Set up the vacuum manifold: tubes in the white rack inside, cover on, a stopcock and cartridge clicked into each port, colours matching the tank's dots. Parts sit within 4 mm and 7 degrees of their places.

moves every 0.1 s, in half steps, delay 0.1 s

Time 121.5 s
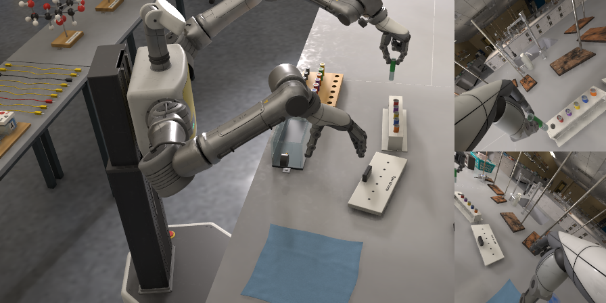C538 R545725531500600500600500502104t509490633i525612635m507613635r489613631e445710506 L617752670499600500404499528003t516463634i517437635m507451568r489453560e519699728

L510552498t501487496e516528487
L498528504t501487496
Lt501487496
Lt501487496
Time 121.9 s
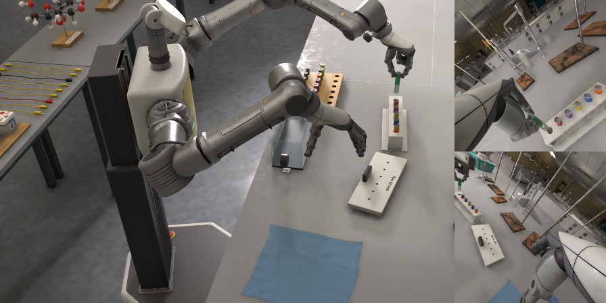C538 R545724532500600500600500502104t509490633i525612635m507613635r489613631e445710506 L618759669500600500404500528003t516463634i517437635m507451568r489453560e521701728

Lt501487496
L498500504t501487496
Lt501487496
Lt501487496
Lt501487496
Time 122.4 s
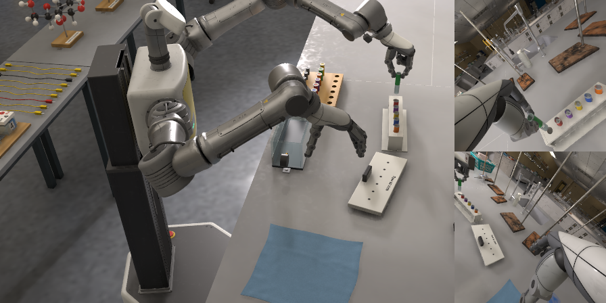C538 R545725531500600500600500502104t509490633i525612635m507613635r489613631e445710506 L619760669500600500404500528003t516463634i517437635m507451568r489453560e521702728

Lt501487496
Lt501487496
L499506502t501487496
L499518502t501487496
L498524504t501487496
L498524504t501487496
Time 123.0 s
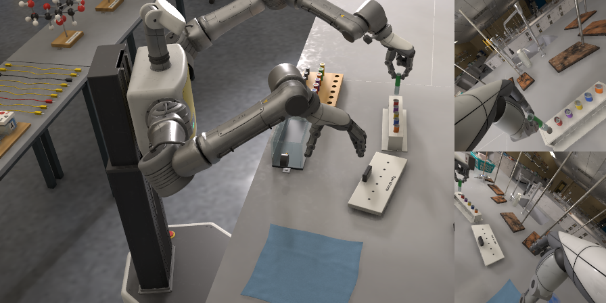C538 R545725531500600500600500502104t509490633i525612635m507613635r489613631e445710506 L619762669500600500404500528003t516463634i517437635m507451568r489453560e521703728

L497518503t501487496
L497512501t501487496
L497508503t501487496
L497508503t501487496
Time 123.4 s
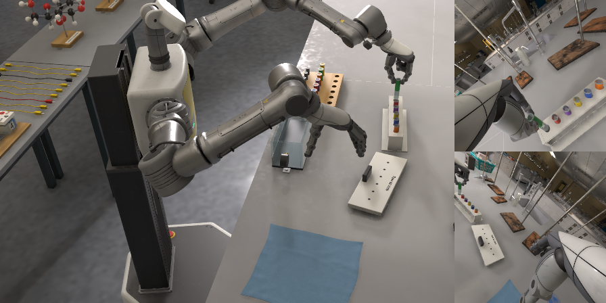C538 R545725531500600500600500502104t509490633i525612635m507613635r489613631e445710506 L619766669500600500404500528003t516463634i517437635m507451568r489453560e522705728

L497508503t501487496
L497508503t501487496
L497504501t501487496
Lt501487496
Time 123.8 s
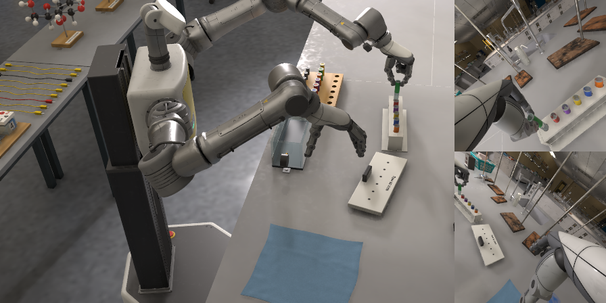C538 R545725531500600500600500502104t509490633i525612635m507613635r489613631e445710506 L619768669500600500404500528003t516463634i517437635m507451568r489453560e522705729

L497498501t501487496
Lt501487496
L497498503t501487496
Lt501487496
Lt501487496
L497496503t501487496
Lt501487496
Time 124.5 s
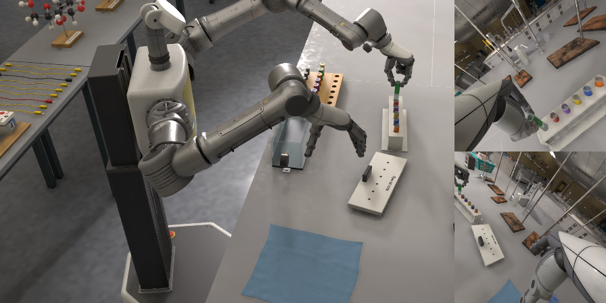C538 R545725531500600500600500502104t509490633i525612635m507613635r489613631e445710506 L619768669500600500404500528003t516463634i517437635m507451568r489453560e522705729

Lt501487496
Lt501487496
Lt501487496
L497500503t501487496
L497510503t501487496
L495522502t501487496e505510493
L495536502t501487496e507514494
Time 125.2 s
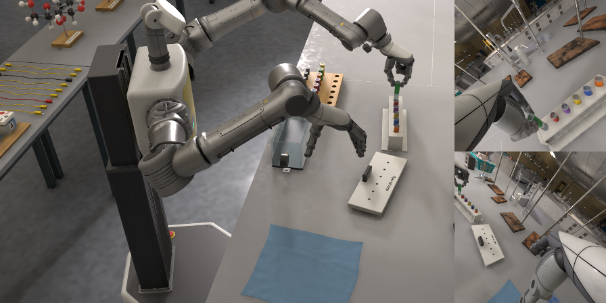C538 R545725531500600500600500502104t509490633i525612635m507613635r489613631e445710506 L619770669500600500404500528003t516463634i517437635m507451568r489453560e522706729

L495540502t501487496e509518495
L495540502t501487496
L495532502t501487496
L497522503t501487496
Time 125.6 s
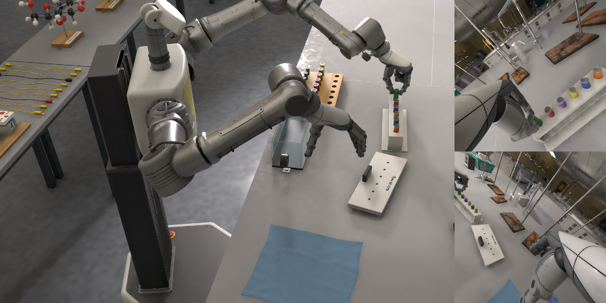C538 R545725531500600500600500502104t509490633i525612635m507613635r489613631e445710506 L618778669500600500404500528003t516463634i517436635m507451568r489453560e523709729

L497512501t501487496
Lt501487496
Lt501487496
L497498503t501487496
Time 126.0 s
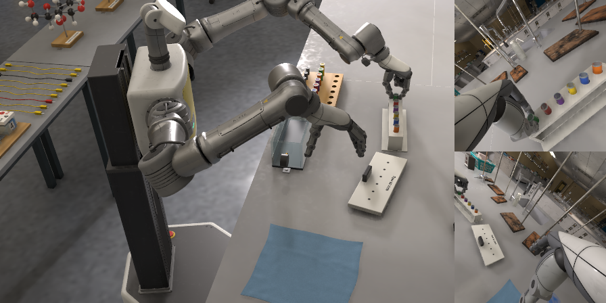C538 R545725531500600500600500502104t509490633i525612635m507613635r489613631e445710506 L618781669500600500404500528003t516463634i517437635m507451568r489453560e524710729

Lt501487496
Lt501490497i502510497
L497496501t500497499i500503499
Lt500501500i500499500
hold
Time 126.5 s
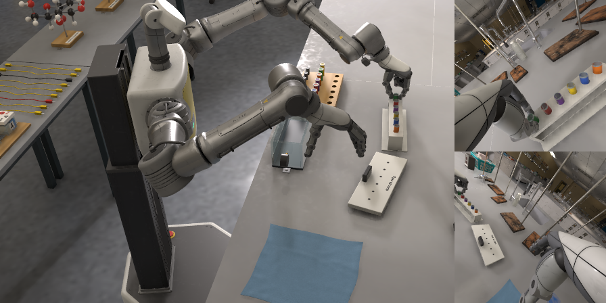C538 R545725531500600500600500502104t509490633i525612635m507613635r489613631e445710506 L618780669500600500404500528005t516464634i517435635m507451568r489453560e524710729

Lt500501500i500499500
L497496503t500501500
L497494503t500503500i500497500
L497482503t499506500i499494500m500501503r500501503
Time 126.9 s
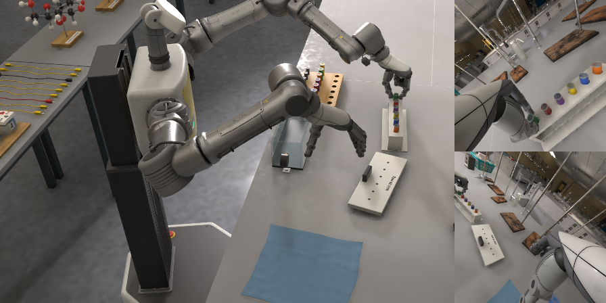C538 R545725531500600500600500502104t509490633i525612635m507613635r489613631e445710506 L618780669500600500404500528008t516466634i517434635m507451568r489453560e524710729

L497466503t499505500m500502505r500503507
L497444503m500501508r500503507
L497430501i500498500r500502507
L497436503m499499504e493476486
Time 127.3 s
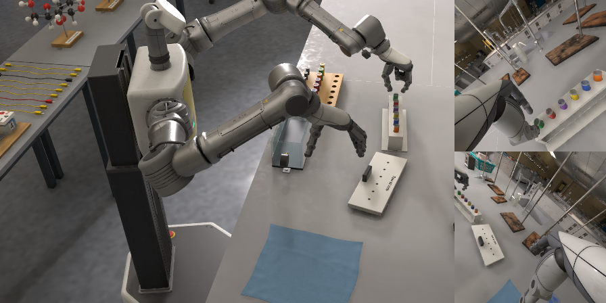C538 R545725531500600500600500502104t509490633i525612635m507613635r489613631e445710506 L618770669500600500404500528014t515471634i516428635m507453575r489456568e522706729

L497452503m499500502r500500503
L497476501m500500502
L497490501m500500502
Lm500500502
